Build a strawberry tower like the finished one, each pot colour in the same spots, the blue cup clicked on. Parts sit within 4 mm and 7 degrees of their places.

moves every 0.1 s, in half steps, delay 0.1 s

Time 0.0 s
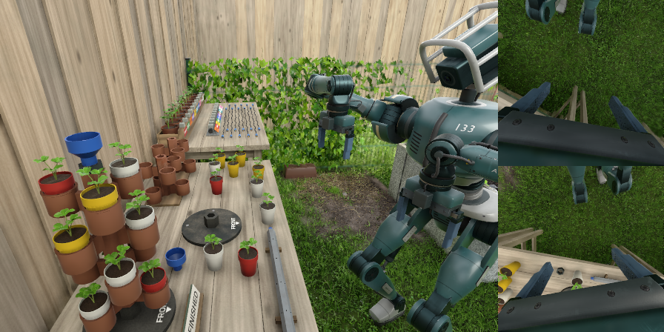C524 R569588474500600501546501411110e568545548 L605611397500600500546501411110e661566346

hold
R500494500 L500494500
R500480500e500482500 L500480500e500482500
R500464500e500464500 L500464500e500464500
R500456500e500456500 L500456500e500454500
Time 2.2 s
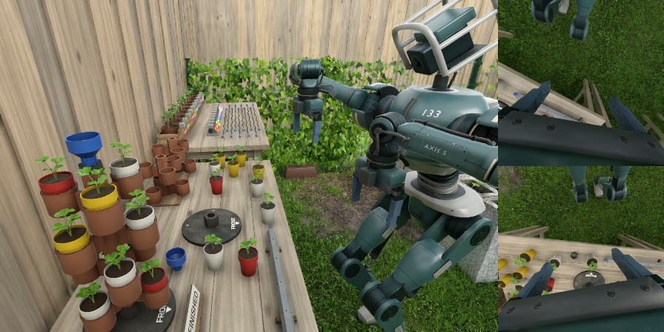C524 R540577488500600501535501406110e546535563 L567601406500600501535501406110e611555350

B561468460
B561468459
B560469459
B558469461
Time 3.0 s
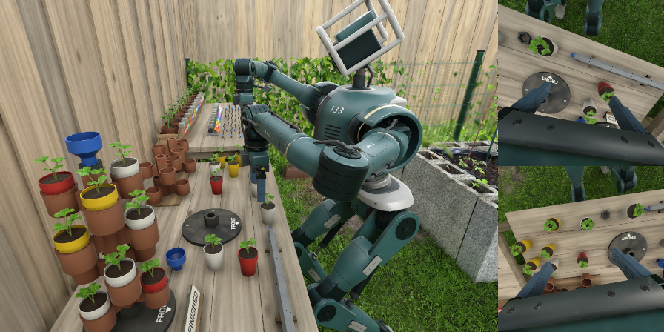C524 R490577523500600501512501401110e514535594 L497601437500600501513501401110e528555372

B533483478
B525488483
B517492489
B508496495
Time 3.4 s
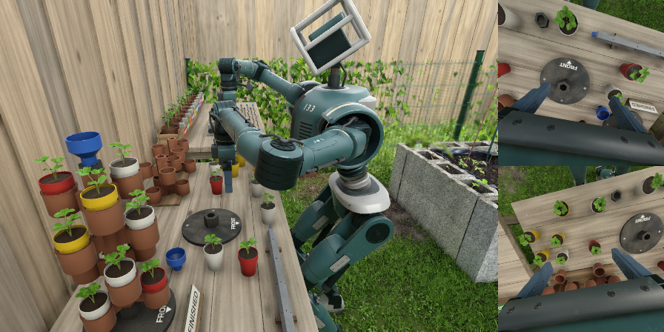C524 R478578535501600501506501400110e507535602 L479601449500600500506500400110e510555380

hold
hold
hold
hold
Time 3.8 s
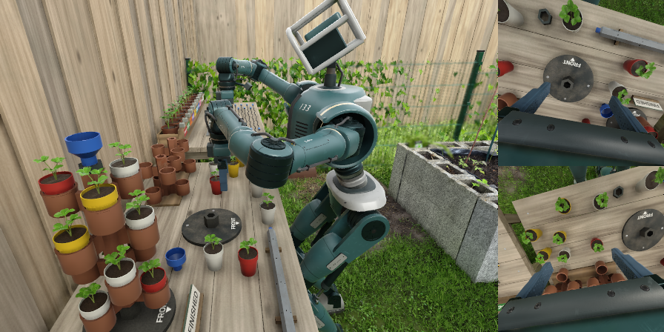C524 R478577535500600501506501400110e507535602 L479600449500600501506501400110e510555380

hold
hold
R491504508500510496460 L492504492492508506460
R482508519500522489460 L482506484482518514460
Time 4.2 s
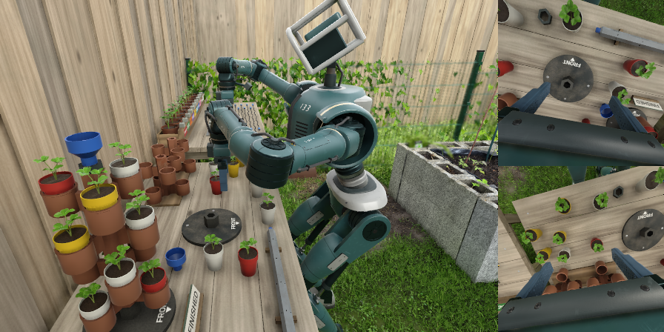C524 R477578535502600501503501400109e507535602 L478601448498600498504498400110e509555381

R474510526498530486460 L471506473473528522460
R473510529497532484462 L463506464464534528460
R471510530497534484500 L456506458461538532461
R471512530497534484500 L450506454464542533500
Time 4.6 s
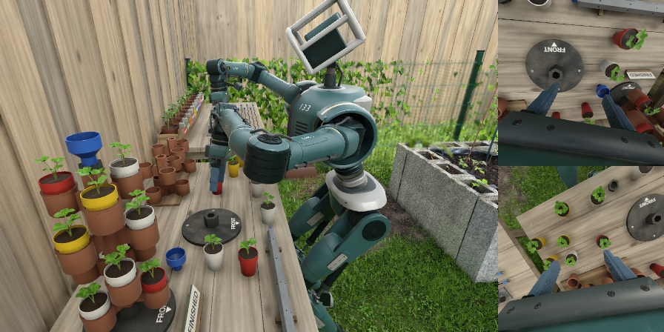C524 R471580541513599498480500402073e506538603 L471602441476594477483473405074e508553382

R473510529496534484500 L446506454467544536500
R473510529494534485500 L446506455472546536500
R471510530494534485500 L449508456474550535500e547506456
R471510530494534485500 L453510455475550534500
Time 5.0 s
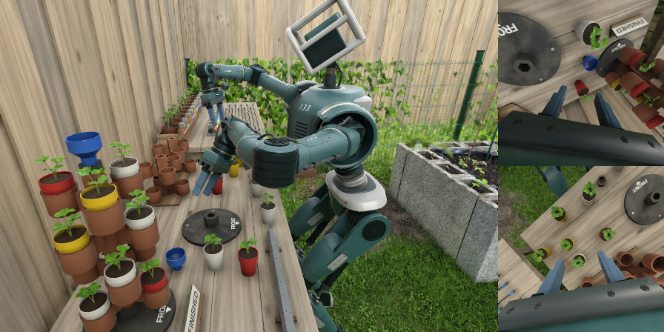C524 R465582548523597489455501411062e506541604 L459604431444578472463446424053e515554375

R473510529492534486500e505506507 L460508456478550535500
R471510530491534489500 L469506459481552536500
R469508528491532489500 L478500464481552536500
R469508528491532489500 L487498469481552536500
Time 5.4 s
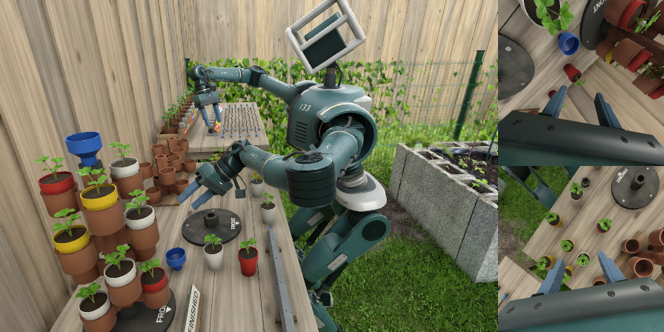C524 R459584554528593476434501425062e507543606 L453605422418556488456425451053e533560364

R467510529489534489500 L495494472481554536500
R466510527487534490500 L504490474477552533500
R464510528487534490500 L511490476472552531500
R462512527488534492500 L515490479469552528500
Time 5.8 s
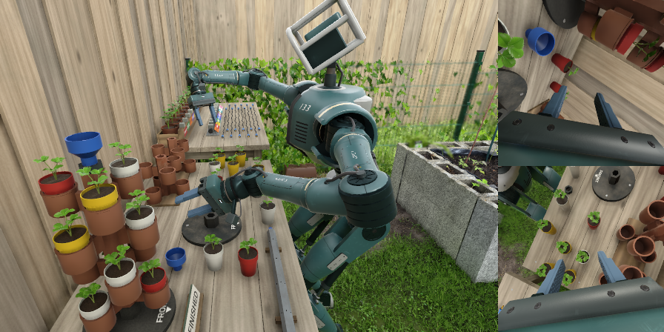C524 R451586560528588461417501444062e506546606 L453604417407534515463409483053e556563358

R461512525487534495500 L523492482466550523500
R459514526484534494500 L529494481464550522500
R454514526485534495500 L533496482461550521500
R452516525485534495500 L538502482458548518500
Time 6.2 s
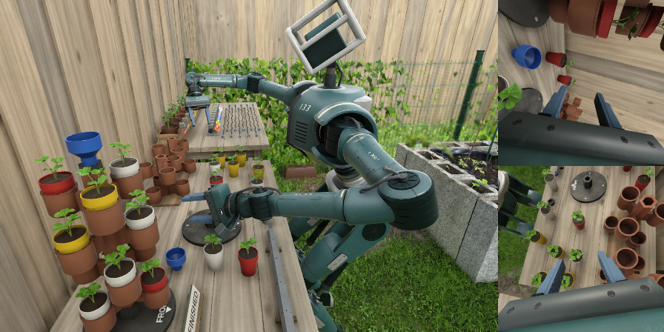C524 R442589566520581445406501467062e505550606 L459603412413527541479404520053e572564358

R450518525486534497500 L541502483457546516500e549524508
R446524527486534497500 L546500485455546517500e538510508
R444526526484534498500 L550502485454548515500e535504507
R443526524485534500500 L553502482456548514500
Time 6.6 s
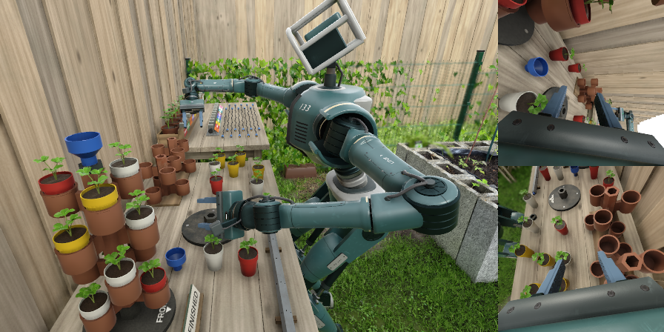C524 R430594571506574433400501492062e502555604 L470603408427535559504416554053e582568360

R443524524486534502500 L554504479455546512500
R444526522486536502500 L557506480453546511500
R445526519486536502500 L559510480455546511500
R451524517484534504500 L562516476456546508500
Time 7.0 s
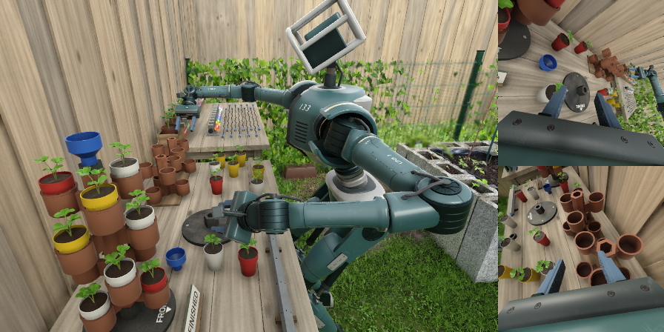C524 R418599575487566426402501518062e499560601 L482605403445551566533440573053e587569362

R457520512484534504500 L563520474452546505500
R465516508484532504500 L561522474452546505500e510506504
R476510504487528505500 L561526474453546502500
R486504502490522507500 L558530473454546498500
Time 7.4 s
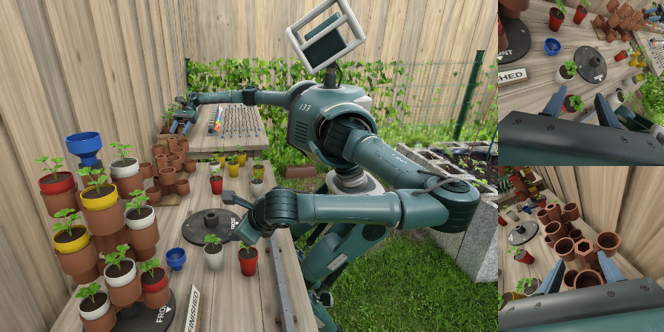C524 R410603577465556425409501542062e502565604 L497610396468575558563471572053e590569363

R494500500 L556534474453546496500
R497502499498504501500 L554536473453546496500
L550538475453546496500
L546538476453548496500
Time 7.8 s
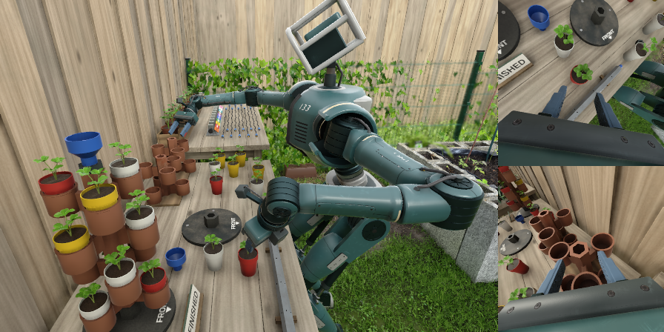C524 R409603577462554425411501545062e504565606 L507617391486591539583489555053e590567363

L542538480456548495500e495496498
Re497492499 L536540483458548494500e494500496
L531544485462548497500e490494498
L525546492466546497500
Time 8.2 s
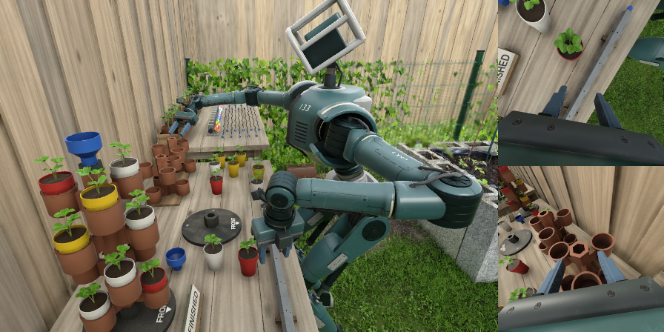C524 R409603577462555425411501545062e504564606 L516627387499600509598499519053e589566362

L516546497475534498500
R500500500 L511544500487522499500
L504528500496510500500
hold
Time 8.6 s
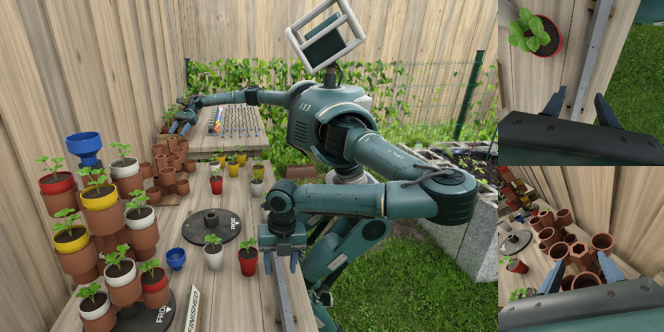C524 R409603577462555425411501545062e504564606 L518634387501600500600499505053e587564361

hold
hold
L504530498
L504560498
L504566498
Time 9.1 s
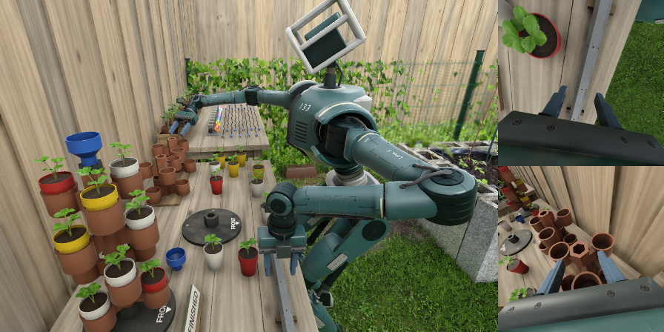C524 R409603577462554425411501545062e504564606 L518639387501600500600499505053e585563361

L503554501
L501530502
L498510501
hold
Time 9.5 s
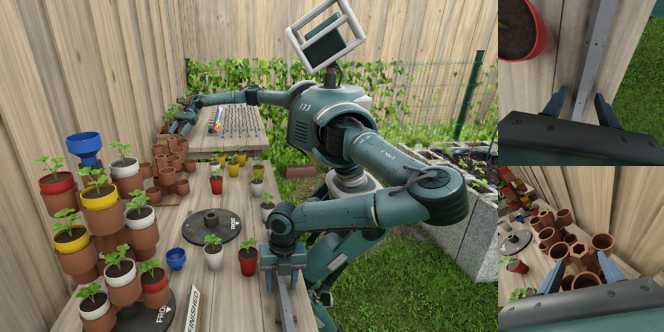C524 R409603577462555425411501545062e504564606 L519648387501600500600499505053e582563360

L500500500498500501465
hold
hold
hold
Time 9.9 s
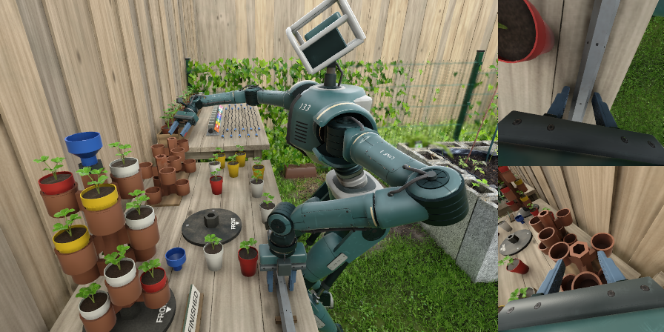C524 R409603577462555425411501545062e504564606 L519648387501600499600499505034e582563360

hold
hold
hold
hold
L501476502506502500500e519506505
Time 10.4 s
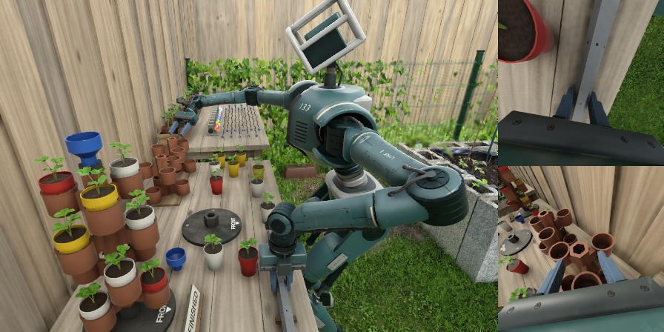C524 R409603577462555425411501545062e504564606 L519648387501600499600499505027e582563360

L498452505512504502500e530508509
L490430513522504501500e532508508
L485414521530506500500e520508507
L478406531535506500500e505508502
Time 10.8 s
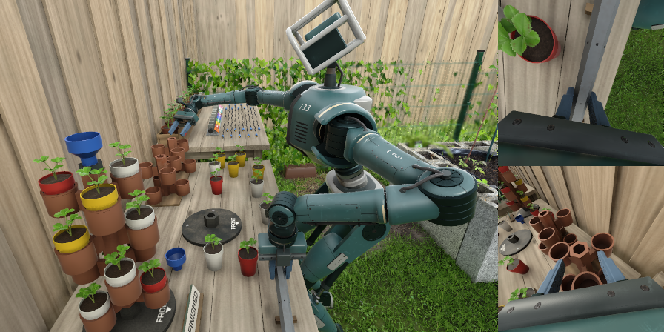C524 R409603577462555425411501545062e504564606 L517634389500599515600500502027e588565362

L471406540535504500500e488510497
L467408546534502499500
L465410552534502499500
L463414557535500500500
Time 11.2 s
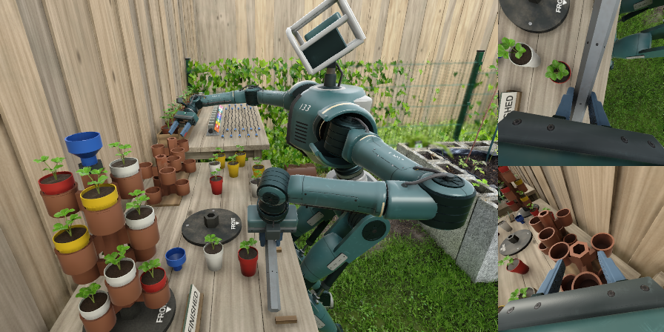C524 R409603577462555425411501545062e504564606 L510614399501592539600499499027e583566360

L461416562535498500500
L459422567535498500500
L457426573537498500500
L455432573537496500500
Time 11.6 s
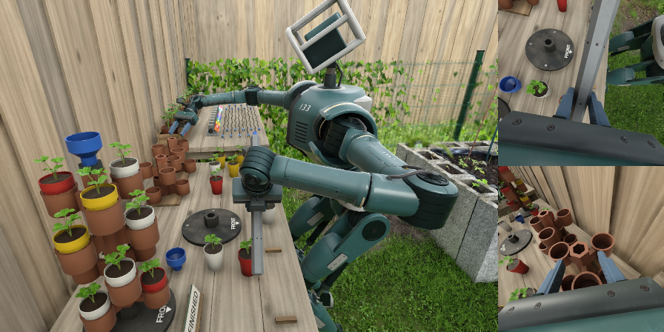C524 R409603577462555425411501545062e504564606 L501597413500579562600500501027e573563358

L451440575537496500500
L448450576536496502500
L447462579536496502500
L443476581538498502500
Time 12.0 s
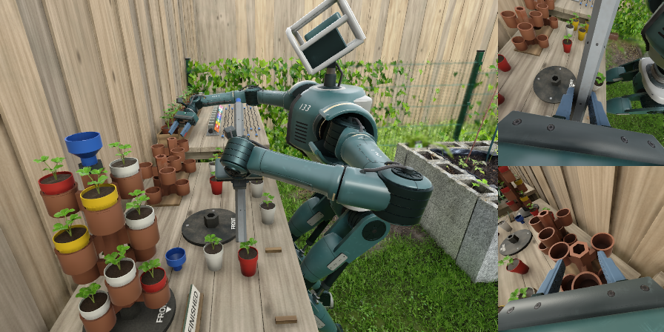C524 R409603577462555425411501545062e504564606 L490586430497559581600500504027e561561358

L438490580536498502500
L436504579536498502500e424494515
L437516577535498500500
L437526572533498501500
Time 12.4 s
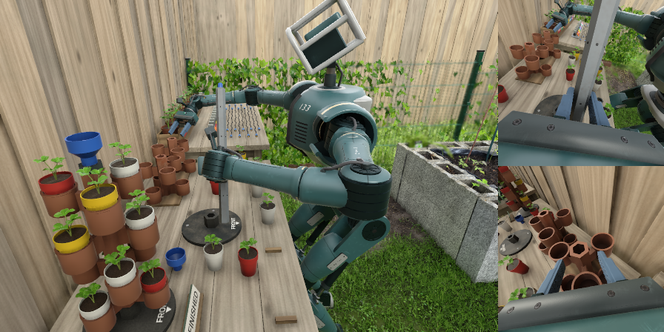C524 R409603577462555425411501545062e504564606 L476586448497535594600499504027e544560360

L443534565534500503500
L452536555536500502500
L463532540534498503500
L476524525529498501500
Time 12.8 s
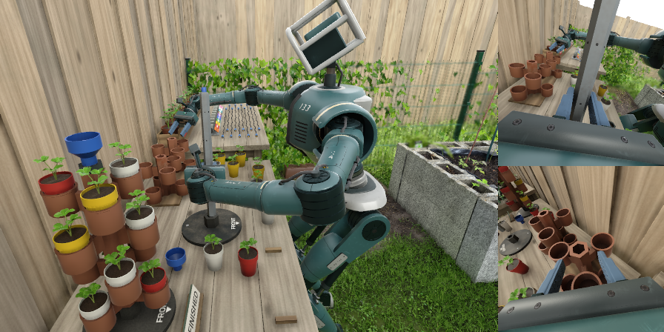C524 R409603577462555425411501545062e504564606 L465592460496510599600500504027e530568366

L488514512522498501500
hold
hold
hold
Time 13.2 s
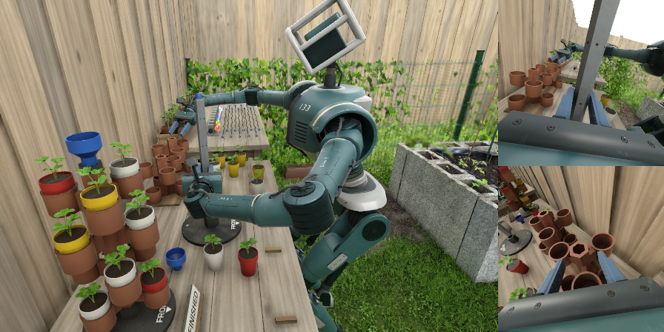C524 R409603577462555425411501545062e504564606 L464594461495499600600500505027e528573367

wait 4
L503500501
hold
hold
hold
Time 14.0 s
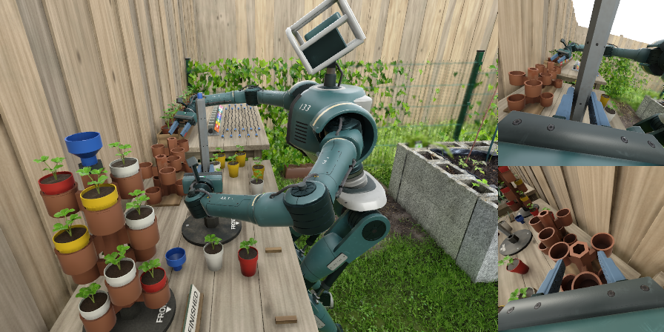C524 R409603577462555425411501545062e504564606 L464594461495500600600500505027e528573367

R490518476 L502506499
R480534452 L504514500501502497500
R475538446 L503518501
R478530457501500502468 L501518502
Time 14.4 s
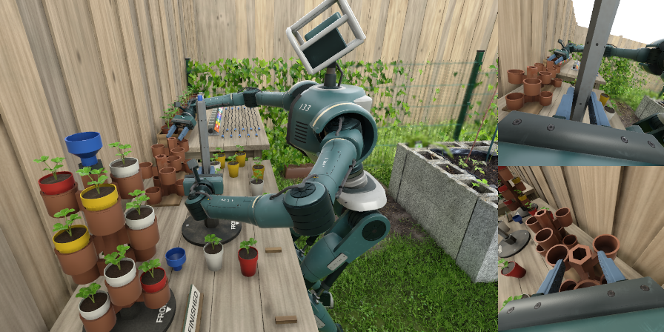C524 R406609569463555425411501545062e501567603 L465597461496499600600499504027e528574368

R488518477 L500524500
L500534500e493506505
R500500500 L500540500
L500538500
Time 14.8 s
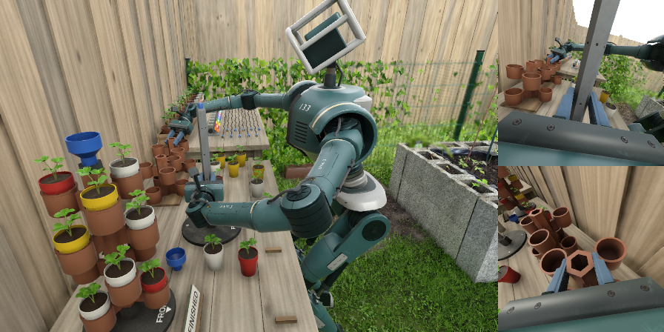C524 R404611566462554425411500545040e499568601 L465603461496499600600499504027e526576369

L500526500
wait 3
L500500500
hold
hold
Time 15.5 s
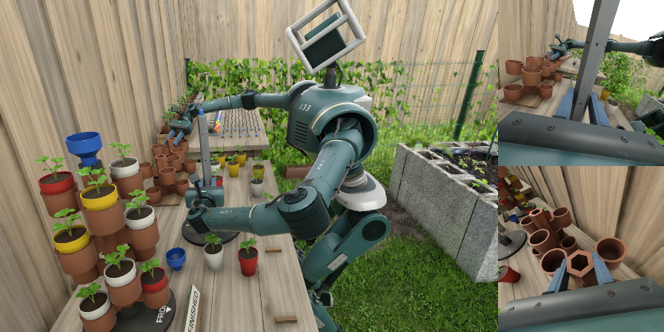C524 R405611566462554425411500545040e499568601 L465606462496499600600499504027e526577369

hold
R500474500 L500500500500500500523
R503446497500498500500
R514430481500490500500
R526430465500484500500
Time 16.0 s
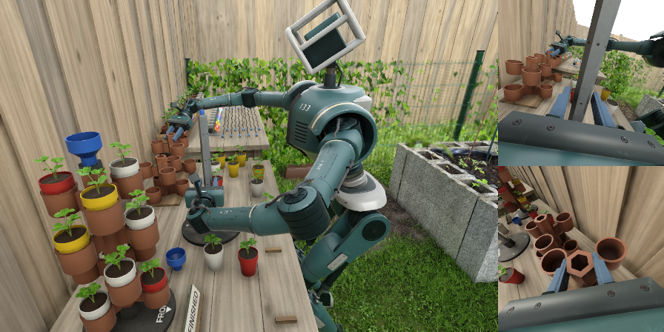C524 R406602564465555424409500542040e500564602 L465606462496499600600499504048e526577369

R538428451500482500500
R546426439500484500500 L500500494
R548428434500488500500 L501502467
R547430432500488500500 L502504434500496500524
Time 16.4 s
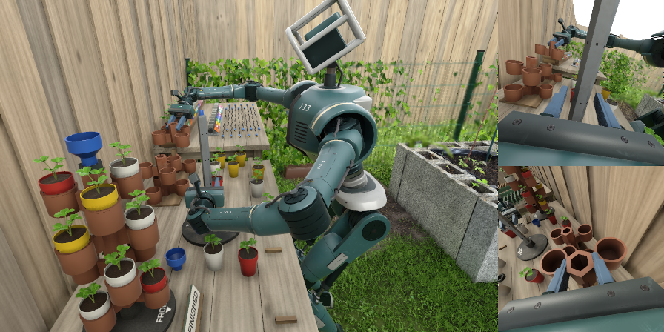C524 R415587552473555421405500532040e504557606 L465606459496499600600499504050e527577369

R548430430500488500500e515466509 L508498410500484500500
R548430430499490498500e510464504 L512492399503472501500
R547428432497490499500e507470501 L521486400504466500500
R545430431498488501500e502468495 L529482403504464500500
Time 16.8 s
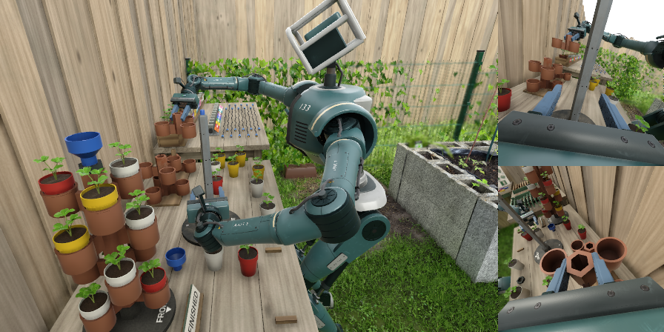C524 R425572537480555419403501525040e507550608 L468605438478498598598499522074e543573361

R542428430500488500500e495470489 L538478404505464502500
R542428430500488500500e491468484 L540478405505464502500
R540428431500486500500 L540476405505466502500
R539428429500484500500 L540478405505466502500
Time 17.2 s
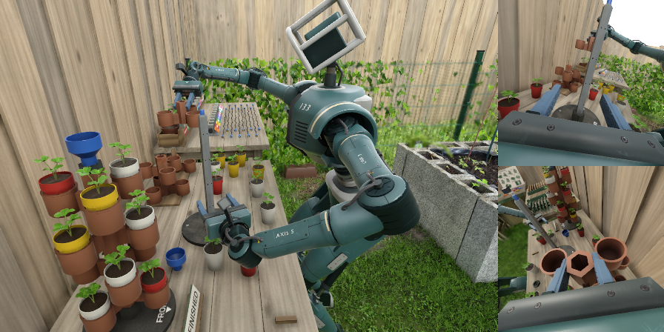C524 R435557523487555418401501516040e505543604 L476600418453494588588499547074e565563358

R538428425500480500500 L539478401506464504500
R535430424498480501500 L536480400504464505500
R535434424498478501500 L536480400504464505500e572470515
R536438422500476500500 L535482398504464505500
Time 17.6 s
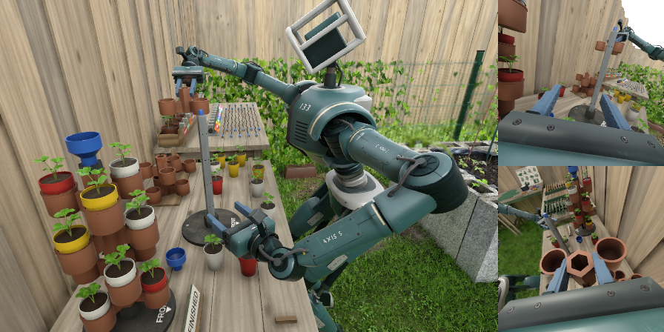C524 R443542506500555417400500500040e500536595 L484595396431490572572499569074e582555360

R536442415500474500500e469464433 L537482398504466505500
R534448412500472500500e471464426 L537484398503466503500
R537458408500472500500 L540482399503464503500
R539468407498472501500 L542482400502466504500
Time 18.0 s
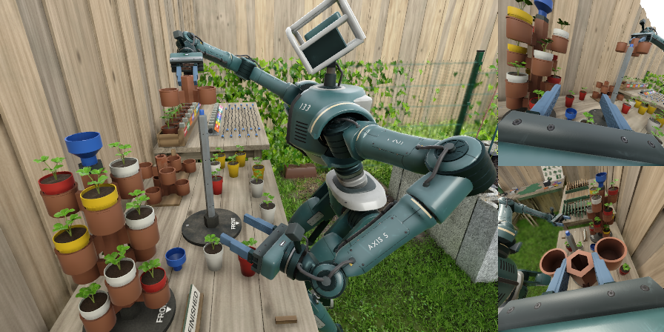C524 R451530488517556419402501480040e493529579 L493591374415486551551499586074e594549365

R541476407498470501500 L544482399501466502500
R542484404500470500500 L544482399501466502500
R544492403500470500500 L545482401502466504500
R543498406499470498500 L546482403502468504500
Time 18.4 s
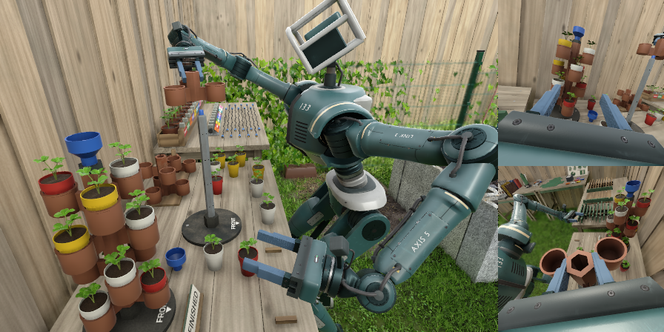C524 R460527467535555425409500458040e488527558 L502587352405484527528500596074e602547369

R535504422499474498500 L539484418501474502500
R526510443500482500500 L529488440501480502500
R514508470498490501500 L515492468
L504496490500496500500
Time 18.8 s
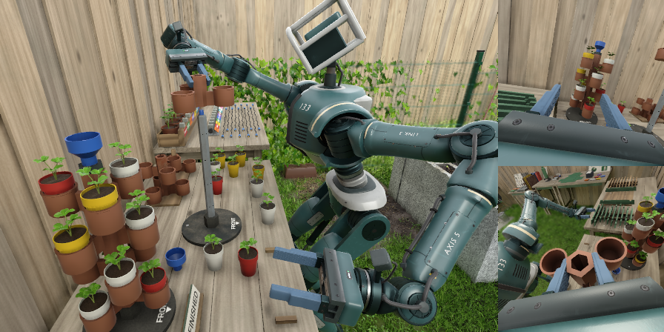C524 R466528454546555430416501445040e487528544 L509585339402483513514499599074e605546372

hold
hold
hold
hold
hold
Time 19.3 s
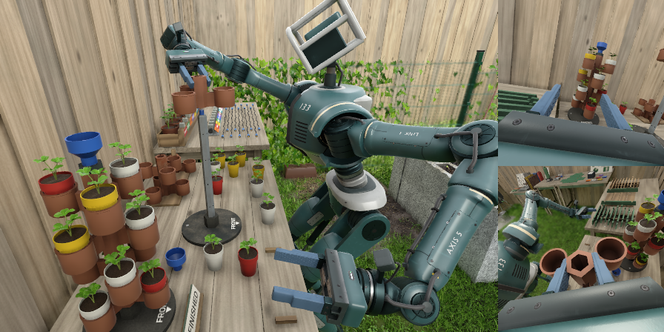C524 R466528454546555430416500445040e487528544 L509585339402483513513499599074e606546372

L498500501
hold
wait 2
R502514499e501498508
R502528499e498504516
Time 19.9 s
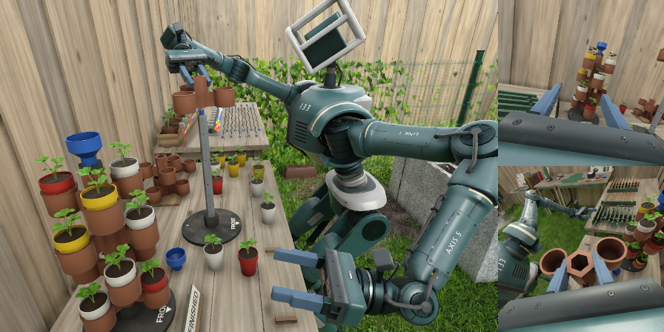C524 R466529454546555430417500445040e487528544 L509585339402483513513499599074e605546372

R500534500e493512518
R500534500e492516517
R500538500e492518517
R500548500
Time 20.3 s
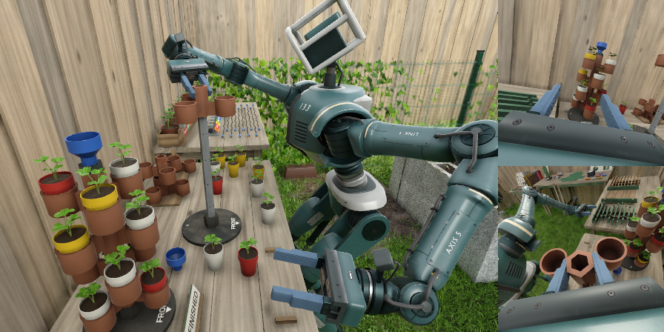C524 R466538454546555430416500445040e486531548 L509585339402483513513499599074e605546372

R500570500 L500500500
R498592501
R498602501
R500606500
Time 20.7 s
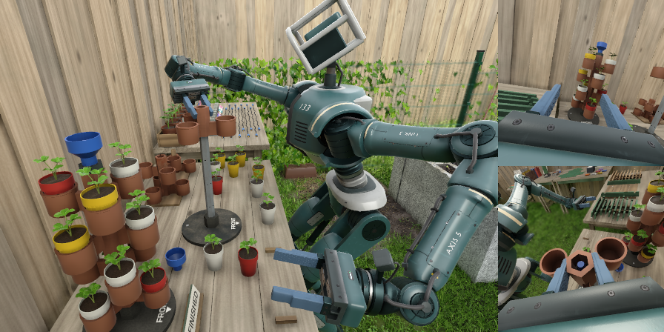C524 R466555454546554430416500445040e483540553 L509585339402483513513499599074e605546372

R503606501
R501604502e494542516
R500604500e493546509
R498602501e494550507
